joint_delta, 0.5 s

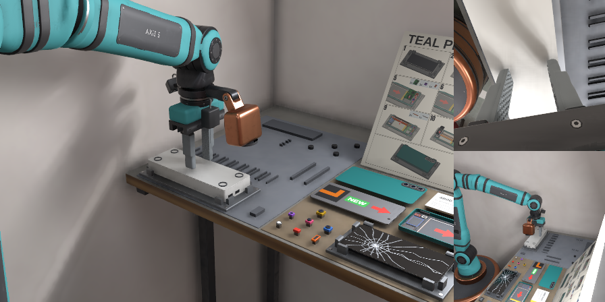R joints 21 0 110 0 69 103, 604 -204 857, 0 0 -100, 83 -56 0, 40. Camera -405 -367 1337, 90 10 -41, 10 -100 -2

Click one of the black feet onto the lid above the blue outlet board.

R559590386501523133484
